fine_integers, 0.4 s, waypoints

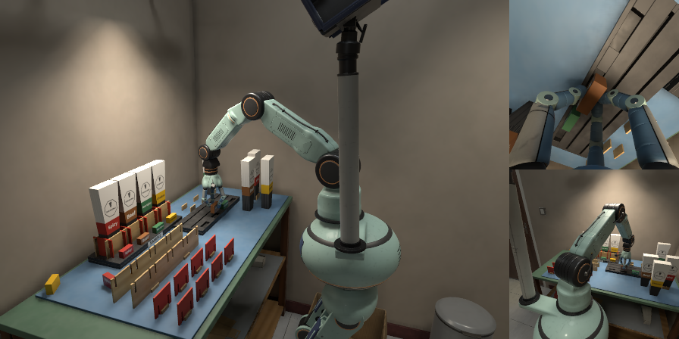R 536 -187 83, -7 1 -100, 100 -1 -7, 14, tips 0 -21 147, 7 10 142, -7 10 142. Base. Camera -99 1122 693, 31 -91 -29, -95 -32 1
53569,-18722,8254,-21944,-21741,691,1402,0,-2084,14682,697,984,14221,-709,985,14203,0,0,0

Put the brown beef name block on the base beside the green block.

53553,-18698,7800,-22007,-21709,663,0,0,-335,13857,92,40,13690,-99,42,13664,11,3,0
